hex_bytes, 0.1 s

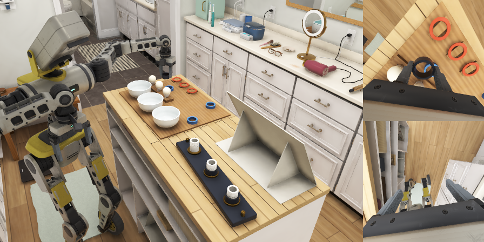R -369 669 842, 0 100 0, -61 0 -79, 110. L -93 797 1712, 0 100 0, 90 0 -44, 51. Base. Camera 881, 0 55 83, 100 0 0

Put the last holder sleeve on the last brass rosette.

80080080080080080000072B8AA784800800800A38800800800
